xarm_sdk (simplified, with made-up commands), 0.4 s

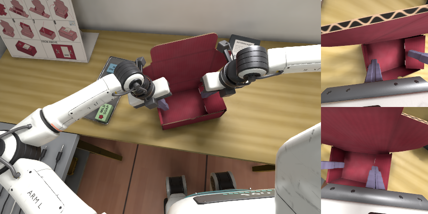R 463 -14 66, 21 21 -96, 13 -97 -19, 0. L 438 140 46, 5 -31 -95, 11 -94 31, 0. Base. Camera 185 133 643, 39 4 -92, -8 -99 -8
right.set_servo_cartesian([462.7, -14.2, 66.4, -168.9, -13.1, 4.8])
right.set_gripper_position(0)
left.set_servo_cartesian([437.6, 140.4, 46.1, 161.9, -0.4, 7.0])
left.set_gripper_position(0)
base.move(0.0, 0.0, 0.0)

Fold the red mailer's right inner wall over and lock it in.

right.set_servo_cartesian([465.0, -15.2, 57.7, -169.2, -12.9, 4.8])
right.set_gripper_position(33)
left.set_servo_cartesian([438.6, 142.5, 35.3, 161.8, 0.0, 6.8])
left.set_gripper_position(2)
base.move(0.0, -0.3, 0.0)
